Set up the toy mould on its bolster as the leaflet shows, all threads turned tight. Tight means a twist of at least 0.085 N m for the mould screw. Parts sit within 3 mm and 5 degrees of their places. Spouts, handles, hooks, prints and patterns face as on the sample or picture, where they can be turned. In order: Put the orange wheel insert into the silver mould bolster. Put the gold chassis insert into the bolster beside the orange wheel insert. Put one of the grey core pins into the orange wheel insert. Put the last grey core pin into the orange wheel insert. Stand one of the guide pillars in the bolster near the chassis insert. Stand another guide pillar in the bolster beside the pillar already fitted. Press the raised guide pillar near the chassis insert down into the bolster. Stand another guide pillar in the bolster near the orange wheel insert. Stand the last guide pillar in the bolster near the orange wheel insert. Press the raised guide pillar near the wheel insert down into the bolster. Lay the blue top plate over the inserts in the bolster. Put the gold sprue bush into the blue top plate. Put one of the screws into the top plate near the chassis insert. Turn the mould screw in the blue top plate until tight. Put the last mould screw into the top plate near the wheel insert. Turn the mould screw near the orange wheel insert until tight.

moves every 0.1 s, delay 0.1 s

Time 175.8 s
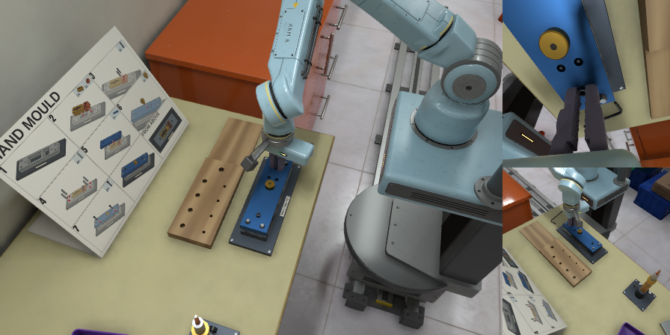C551 R511682396500600500424500565007e541590460

R501502501500554500500e510477480
R501502501500554500500
R502502501500555500500
R502502500500555500500e511481477
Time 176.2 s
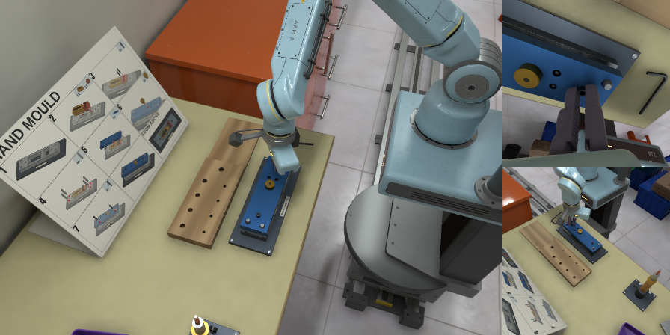C551 R512682396500600500495500600007e545580451

R502502500501554500500
R501502500501554500500
R501502499501555500500
R501502499501553500500e509489477
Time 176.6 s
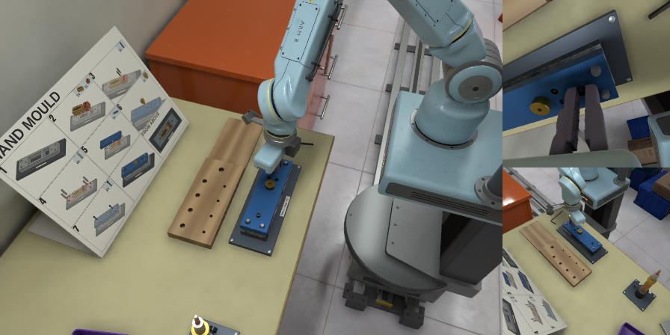C551 R513682396500600500569500572007e550574440

R500502500500535500500
R500502500500515500500
hold
hold
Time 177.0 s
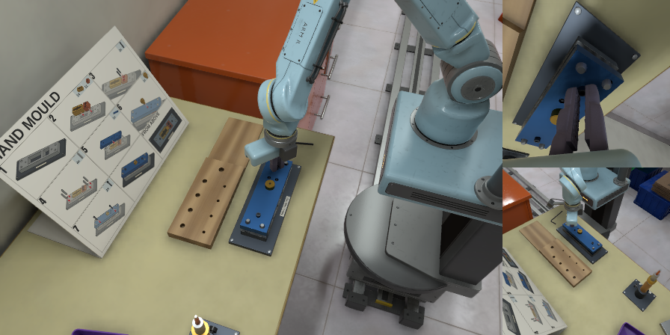C551 R513682396500600500589500546007e552572437

R501502501501499500510
R502502502501496500506e497503506
R501502502500480500500e493508517
R499501502500463500500
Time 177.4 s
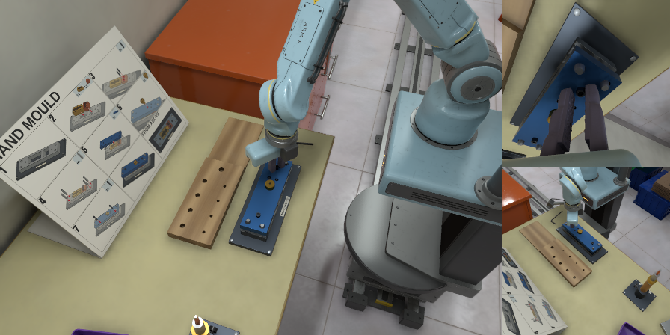C551 R513682396500600500582500557013e550573440

R498500502500452500500
R497499501500445500500e488517528
R497500502500442500500
R497500501500442500500
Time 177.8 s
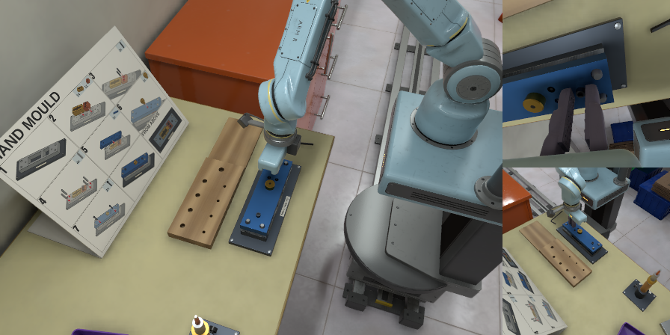C551 R512682397499600500518500598013e546580451

R497500500500442500500e487525526
R497501500500441500500
R497501499500445500500e488527521
R498500497500451500500
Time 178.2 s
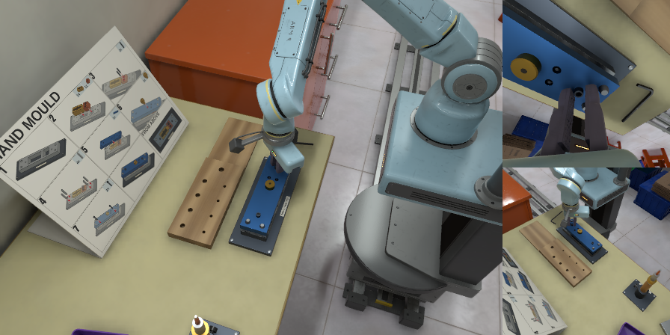C551 R511682397499600500437499578013e540591461

R498500498500455500500
R499500498501451500500
R499501498501446500500
R499501497500443499500e489530512
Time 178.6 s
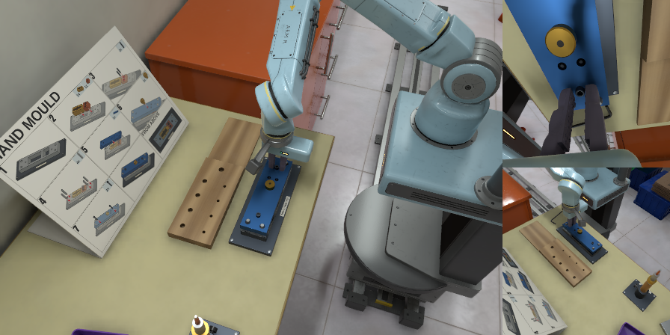C551 R510682396499600500401499514013e537600466

R500500497500442500500e489533512
R501501497500441500500e490533510
R502501497501442500500e491531507
R502500497501442500500
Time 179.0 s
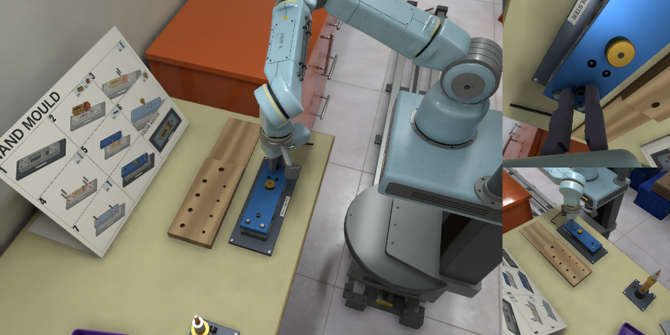C551 R511682395500600500426500433013e533614471

R503500497500441500500e493532506
R503500499500442500500e493535504
R503501500500442500500
R503500500500441501500e495532501
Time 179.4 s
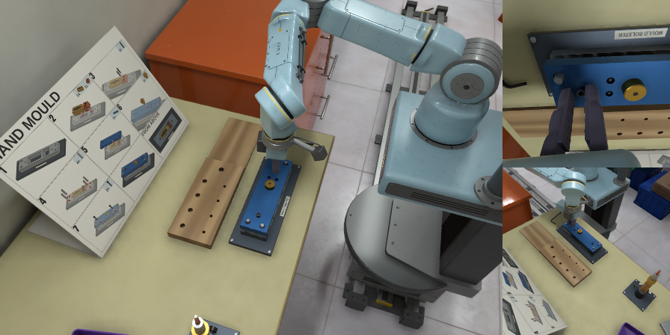C551 R512682394500600500505500400013e530628473

R503501500501442501500
R503501501501441500500e496534499
R503500502500441500500
R502501503500442500500e499531500
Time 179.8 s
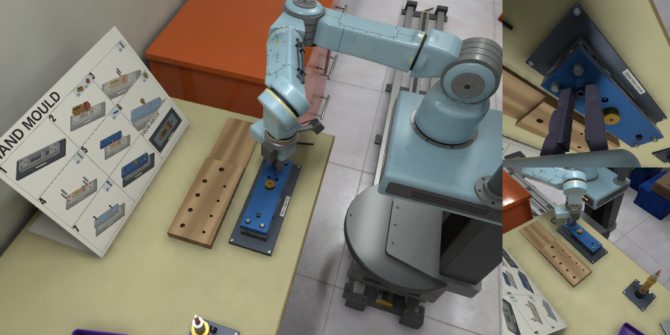C551 R513682395500600500580500440013e528642474

R502500503500443500500e499530496
R500500501500461500500
R500500501500484500500
hold
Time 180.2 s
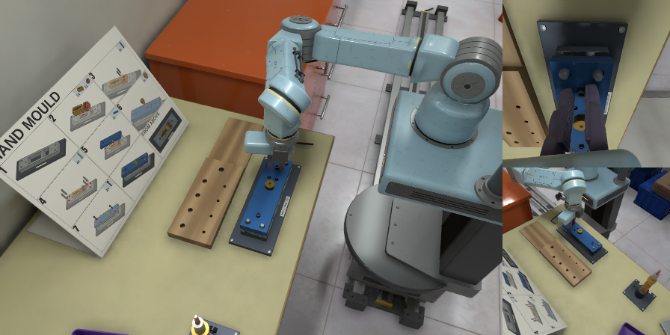C551 R514682395500600500600500493013e528650473

hold
R499500499500500500486
R498500499500504500500
R498500498500523500500
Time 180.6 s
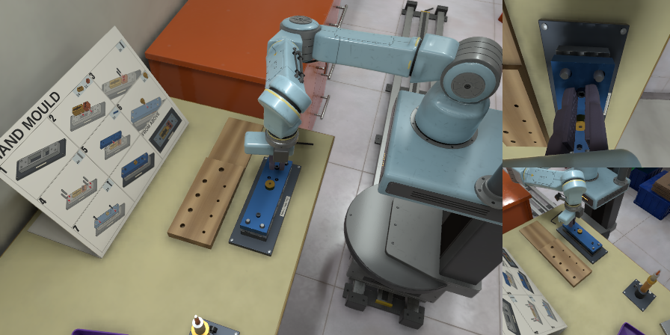C551 R513682395500600500600500491009e528650473

R498500498500543500500e500479501
R498500498500553501500
R498500499500555500500e502471502
R498500499500555500500
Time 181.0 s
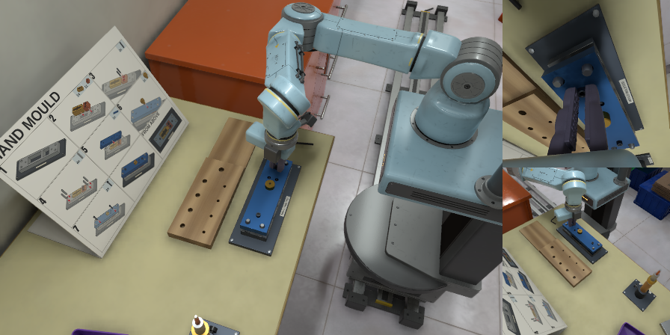C551 R513682395500600500569500428008e529639474

R498500499500555500500e503470500
R498500500500556500500
R498500500500555500500e504469496
R498500501500555500500e505471497
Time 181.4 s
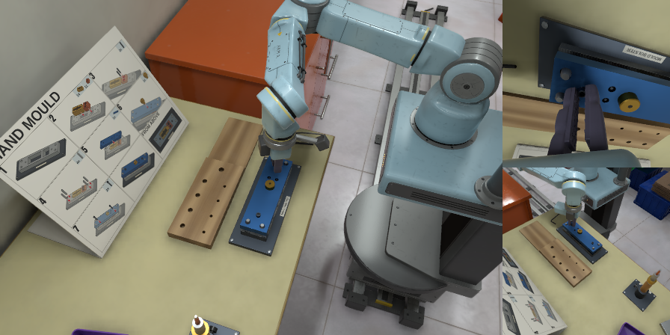C551 R512682394499600500495500400008e530626473

R498500501500555500500
R498500501500555499500e506469494
R499500502500555499500e507471493
R499500502500554500500
